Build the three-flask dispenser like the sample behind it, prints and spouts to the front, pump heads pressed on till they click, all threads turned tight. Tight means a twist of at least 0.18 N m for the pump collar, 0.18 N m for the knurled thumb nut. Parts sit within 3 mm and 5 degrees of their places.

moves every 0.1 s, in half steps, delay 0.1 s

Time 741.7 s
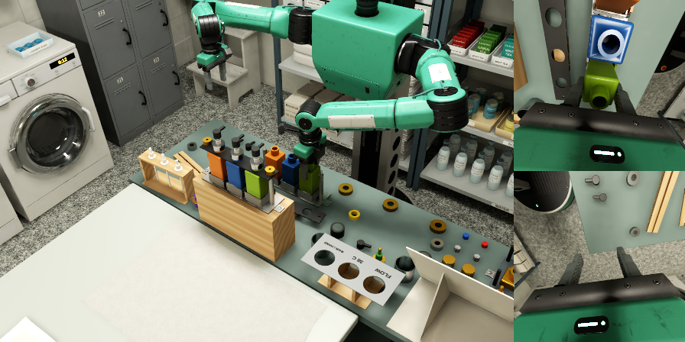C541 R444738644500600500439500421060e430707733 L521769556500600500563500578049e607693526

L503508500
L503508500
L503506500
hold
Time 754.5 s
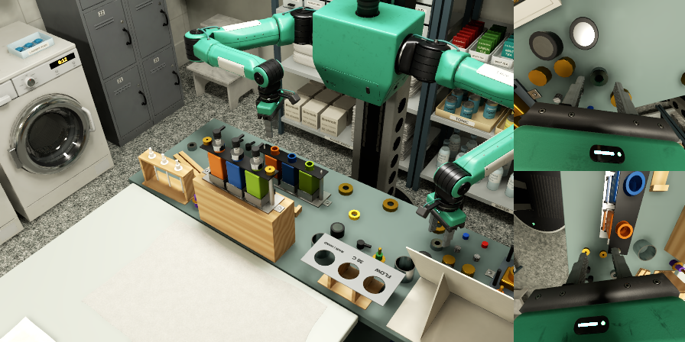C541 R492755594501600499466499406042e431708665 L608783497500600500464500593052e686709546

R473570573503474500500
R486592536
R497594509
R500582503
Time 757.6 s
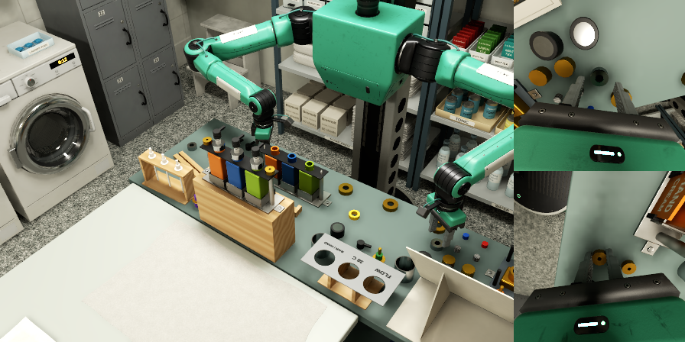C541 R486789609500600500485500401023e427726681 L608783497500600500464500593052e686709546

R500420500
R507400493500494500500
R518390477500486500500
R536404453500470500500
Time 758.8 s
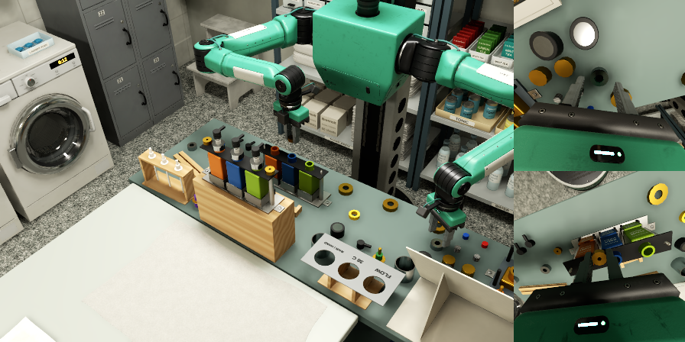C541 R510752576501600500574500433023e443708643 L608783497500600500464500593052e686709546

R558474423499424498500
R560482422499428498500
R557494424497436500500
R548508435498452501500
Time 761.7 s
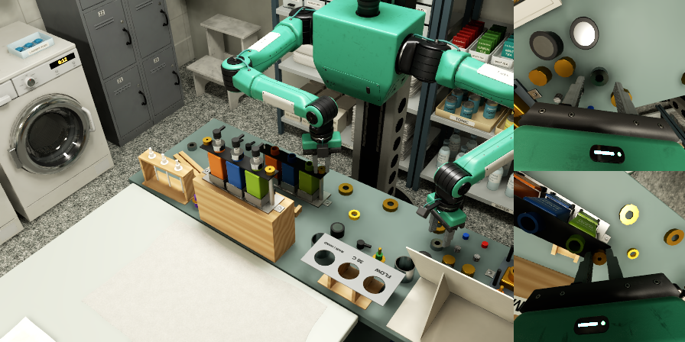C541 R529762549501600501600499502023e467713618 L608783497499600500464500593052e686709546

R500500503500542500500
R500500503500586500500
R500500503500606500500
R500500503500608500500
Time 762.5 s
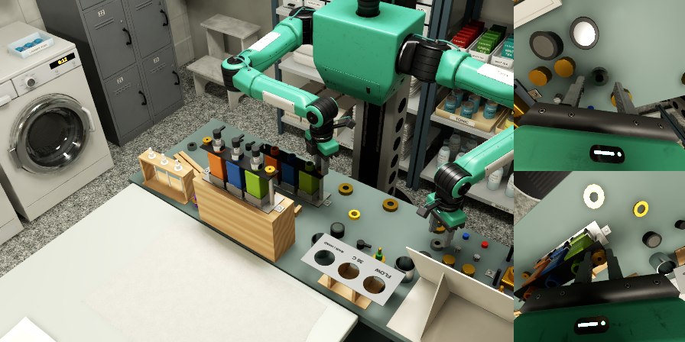C541 R529762549500600500539500408023e467712618 L608783497499600500464500593052e686709546

R498500504500608500500
R498500504500608500500
R498500504502608499500
R498500504502608499500
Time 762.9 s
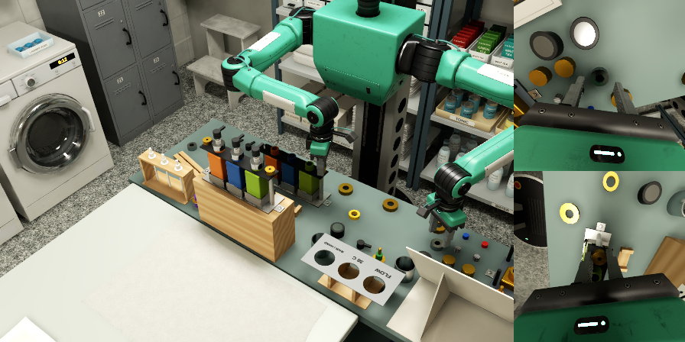C541 R529762549500600499463499407023e467712618 L608783496500600500464500593052e686709546

R498500504500608500500
R496500505500608500500
R496500505502608499500
R496500505502608499500
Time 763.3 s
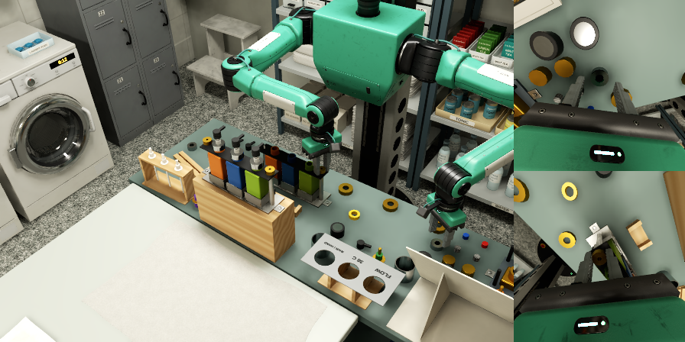C541 R529762548500600499404499470023e467712618 L608783496499600500464500593052e686709546

R499500506502608499500
R499500506502608499500
R499500506502608499500
R499500506502606499500
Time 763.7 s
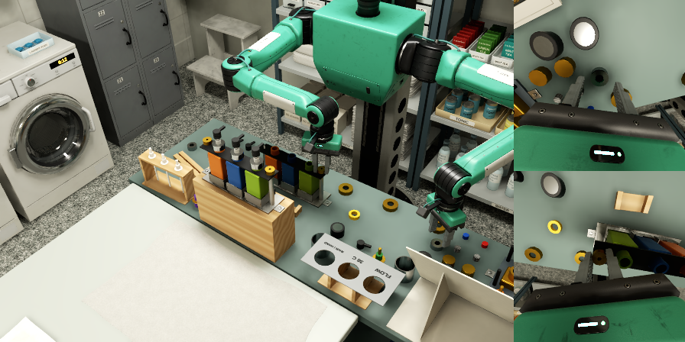C541 R529762548499600500412499547023e467712618 L608783497500600500464500593052e686709546

R499500506502608499500
R499500506502608499500
R499500506502608499500
R499500506502606499500e505512497
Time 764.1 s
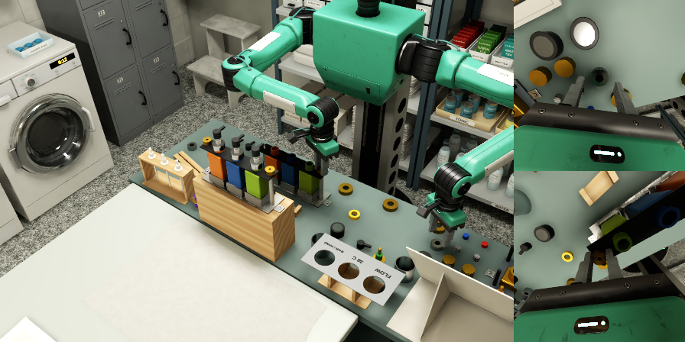C541 R529762549499600500472500596023e467712618 L608783497500600500464500593052e686709546

R501500504500606497500
R501500504500602497500
R501500504502564499500
hold
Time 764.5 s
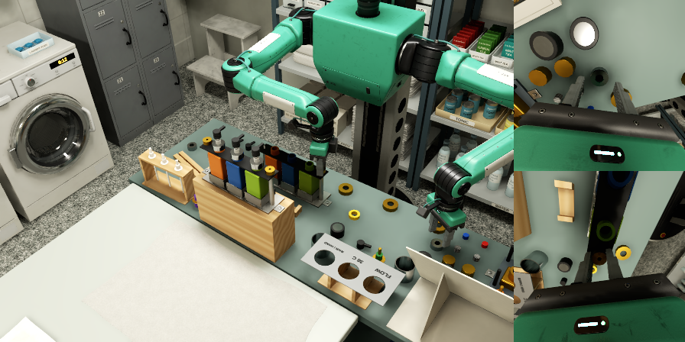C541 R529762549500600500534500594023e467714618 L608783497500600500464500593052e686709546

hold
hold
R501500504500500500510
R501500504500500500508
R500500503
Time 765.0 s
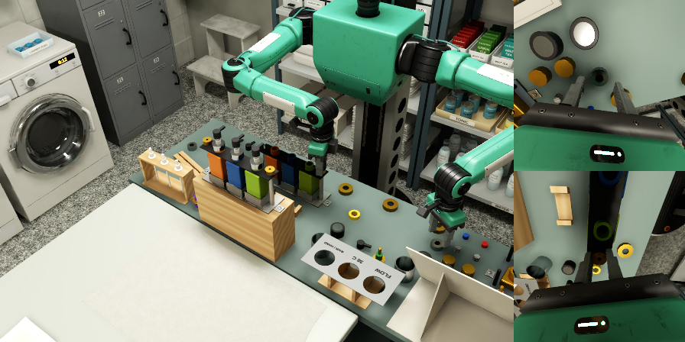C541 R529762549499600500538500593033e467714618 L608783497500600500464500593052e686709546

hold
R500498503500476500500
R500498503500434500500
R500498503500404500500
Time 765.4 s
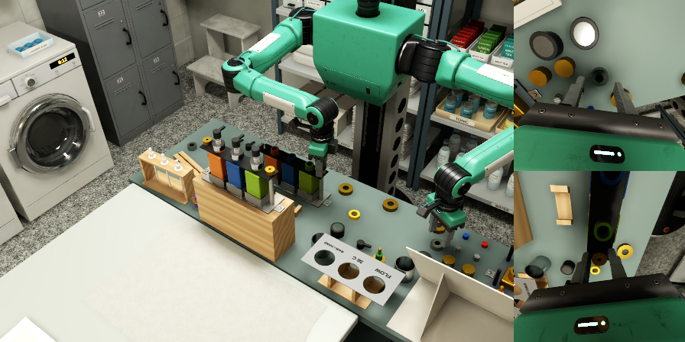C541 R529763549499600501532500595031e468714618 L608783497500600500464500593052e686709546

R500498503500394500500
R500498503498394501500
R500498503497394500500
R500498503499392498500
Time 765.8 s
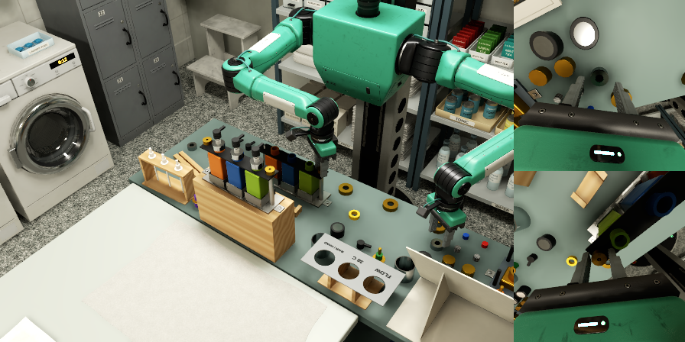C541 R529763549499600500451499587031e467713618 L608783497500600500464500593052e686709546

R500498503500394500500
R500498503498394501500
R501498504498394501500
R501498504498394501500
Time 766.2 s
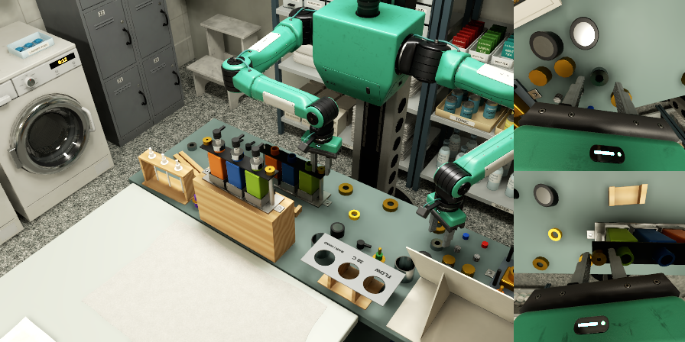C541 R529763549499600500407499537031e467713618 L608783497500600500464500593052e686709546

R500498503498392501500
R500498503500394500500
R500498503500394500500
R500498503500394500500
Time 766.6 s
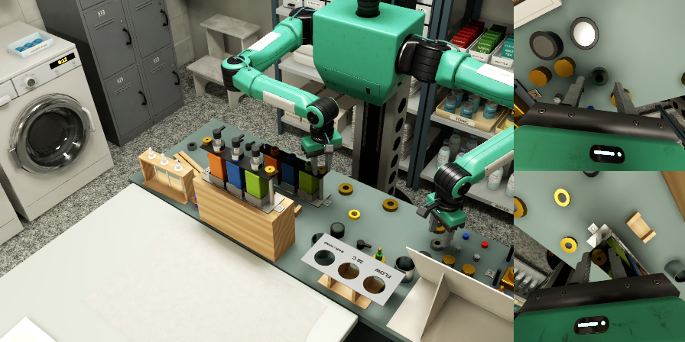C541 R529763549499600500409499460031e467712618 L608783497500600500464500593052e686709546

R500498503498392501500
R500498503497394500500
R500498503499394498500
R500498503500392500500
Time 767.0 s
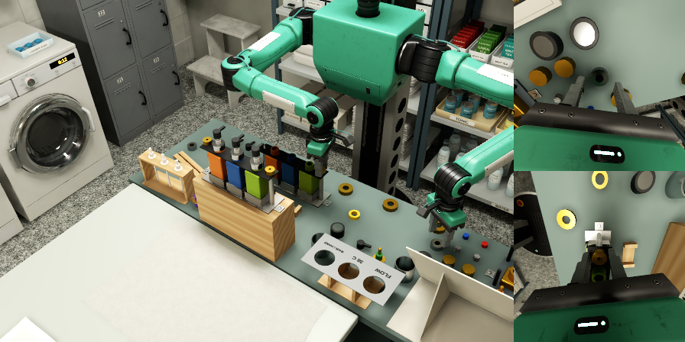C541 R529763549500600499473499404031e467712619 L608783497500600500464500593052e686709546

R501498504498394501500
R501498504498394501500
R500498503500394500500
R500498503500394500500
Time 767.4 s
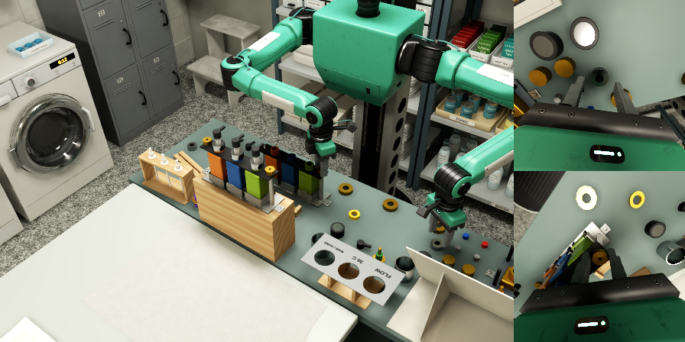C541 R529763549501600499540499408031e467712619 L608783497500600500464500593052e686709546

R500498503498392501500
R501498504498394501500
R501498504498394501500
R500498503500392500500
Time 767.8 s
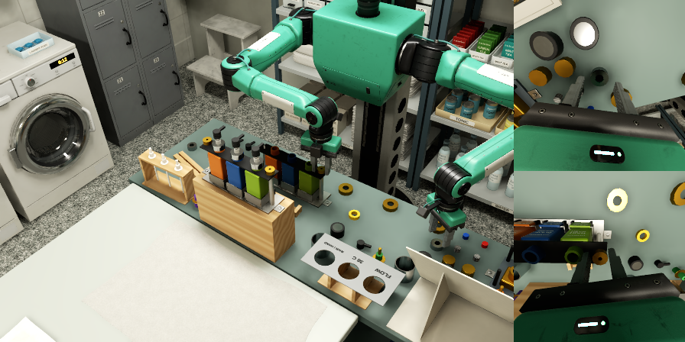C541 R529763549501600500593499463031e467712619 L608783497500600500464500593052e686709546

R500498503500394500500
R500498503498418501500
R500498503498460501500
R500498503
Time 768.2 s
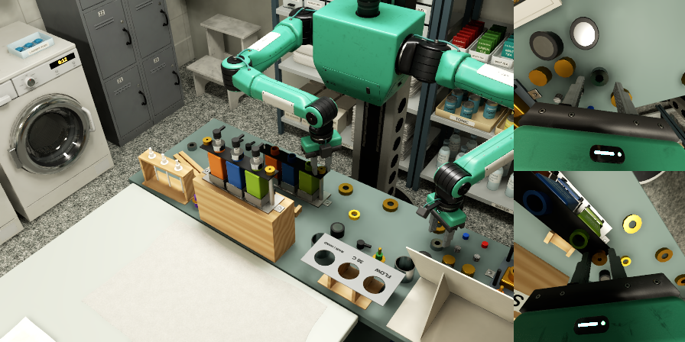C541 R529763549501600501594499534031e467712618 L608783497500600500464500593052e686709546

hold
R500498503500500500487
hold
hold
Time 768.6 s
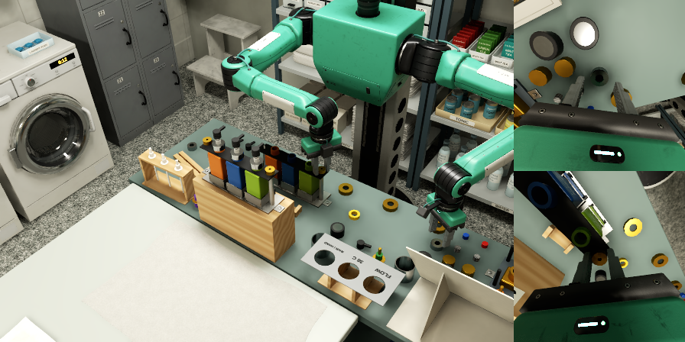C541 R529763549500600501592500539023e467712618 L608783497500600500464500593052e686709546

hold
R500498503500524500494
R500498503500566500500
R500498503502596499500
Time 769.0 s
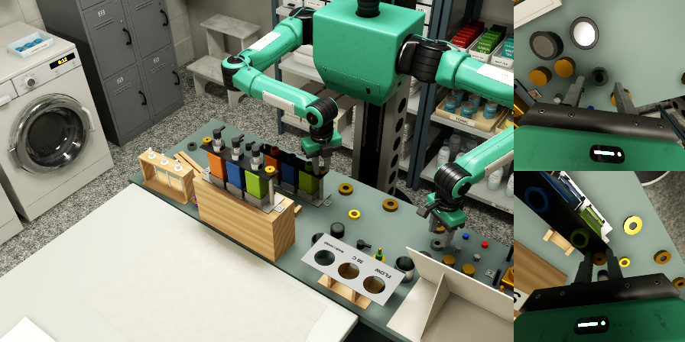C541 R529763549500600500596500527023e467712618 L608783497500600500464500593052e686709546

R500498503502606499500
R500498503502606499500
R500498503499608498500
R500498503500608500500
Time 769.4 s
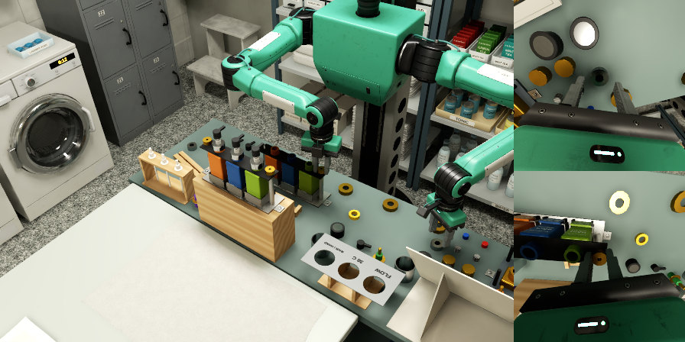C541 R529763549500600500583500444023e467711618 L608783497500600500464500593052e686709546

R498498504502606499500e500510497
R498498504500606497500
R498498504500606500500
R498498504500608500500
